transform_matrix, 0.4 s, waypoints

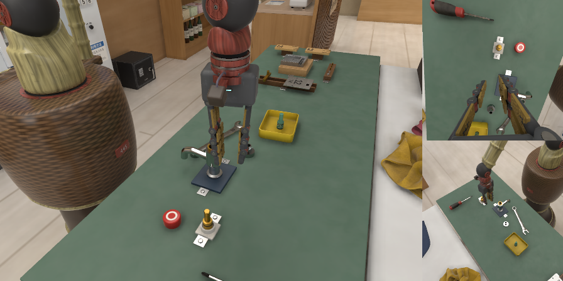R 561 -92 954, 0 1 -100, -99 -10 0, 32. Camera 695 -522 1302, -31 76 -58, 94 35 -4
matrix: 0.104 -0.995 0.000 0.561 -0.995 -0.104 0.008 -0.092 -0.008 -0.001 -1.000 0.954; gripper: 0.032

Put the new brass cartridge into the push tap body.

matrix: 0.104 -0.995 -0.001 0.546 -0.995 -0.104 -0.002 -0.179 0.002 0.001 -1.000 0.939
